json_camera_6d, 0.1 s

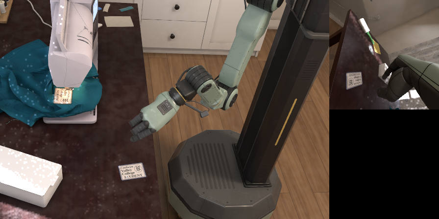R -83 80 1383, -61 48 62, -49 38 -78, 17, tips 19 31 148, 20 81 150, 8 53 90, -13 49 80. Camera 1166, 12 -71 -69
{"arm": {"position": [-0.083, 0.080, 1.383], "rotation": [0.618, 0.786, -0.001, -0.490, 0.384, -0.783], "gripper": 0.017, "thumb": [0.019, 0.031, 0.148], "index": [0.020, 0.081, 0.150], "middle": [0.008, 0.053, 0.090], "ring": [-0.013, 0.049, 0.080]}}

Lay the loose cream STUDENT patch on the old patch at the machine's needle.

{"arm": {"position": [-0.085, 0.095, 1.396], "rotation": [0.618, 0.786, -0.001, -0.490, 0.384, -0.783], "gripper": 0.017, "thumb": [0.019, 0.031, 0.149], "index": [0.020, 0.081, 0.150], "middle": [0.008, 0.052, 0.090], "ring": [-0.013, 0.049, 0.080]}}
